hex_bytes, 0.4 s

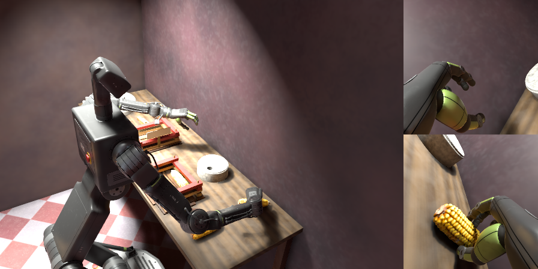R 301 1144 1216, 30 87 39, -10 -38 92, 41, tips 15 16 125, 24 73 126, 6 72 125, -10 40 66, -21 39 60. L -11 984 1646, 68 73 3, -73 67 15, 52, tips 15 -13 124, 24 -80 125, 6 -80 125, -10 -40 66, -22 -39 60. Base. Camera 1175, 3 53 84, 100 -5 0

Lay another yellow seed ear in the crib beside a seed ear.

7E182A7AA800800800C0880C8AB7ED7F37A67F48007AA7EB8008017C480A80F7DC800800800800800800754800800800800800800800800800800800800800800800800800800
